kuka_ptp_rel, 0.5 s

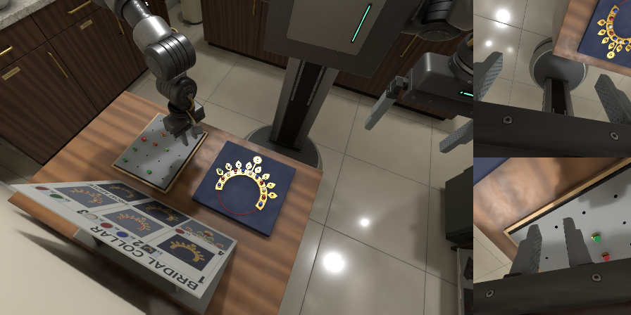R joints 104 40 -117 114 -69 3 -87, 476 -288 84, 0 0 -100, 93 -37 0, 27. L joints 142 18 -122 97 -72 47 162, 500 180 382, 0 0 -100, 0 -100 0, 110. Torso joints 685. Base. Camera 826 -6 679, -49 -17 -85, -37 93 3

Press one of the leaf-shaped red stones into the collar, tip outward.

R: PTP_REL {A1 1.36, A2 12.28, A3 -5.19, A4 -2.88, A5 1.12, A6 -1.18, A7 -29.07}
L: PTP_REL {A1 -0.23, A2 0.13, A3 0.05, A4 0.23, A5 0.16, A6 -0.30, A7 0.22}
SET_torso({t1 2.1})
